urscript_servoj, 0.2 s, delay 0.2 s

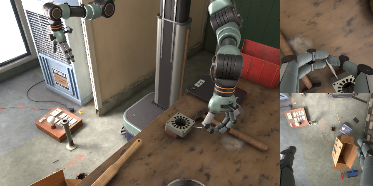R joints 25 0 83 0 -108 -90, 544 -236 896, 0 0 -100, 0 100 0, 126, tips 0 -75 146, 12 74 147, -12 74 147. L joints 33 45 53 -147 84 -52, 534 646 936, 14 13 -98, 88 -46 7, 0, tips 0 10 130, 12 -5 130, -12 -8 131. Torso joints 792. Camera 1131 843 1562, -58 -53 -62, -67 74 -1
servoj([0.4344, -0.0006, 1.4460, -0.0015, -1.8797, -1.5707]) # right
rq_move(0) # right
set_thumb([0.000, -0.075, 0.146]) # right
set_index([0.012, 0.074, 0.147]) # right
set_middle([-0.012, 0.074, 0.147]) # right
servoj([0.5770, 0.7824, 0.9243, -2.5638, 1.4631, -0.9152]) # left
rq_move(255) # left
set_thumb([0.000, 0.010, 0.130]) # left
set_index([0.012, -0.005, 0.130]) # left
set_middle([-0.012, -0.008, 0.131]) # left
set_torso([0.792])

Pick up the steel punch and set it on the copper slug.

servoj([0.4350, -0.0004, 1.4449, -0.0012, -1.8794, -1.5707]) # right
servoj([0.6485, 0.7607, 0.9513, -2.5815, 1.6389, -0.8935]) # left
set_thumb([0.000, 0.008, 0.129]) # left
set_index([0.012, -0.004, 0.130]) # left
set_middle([-0.012, -0.004, 0.129]) # left
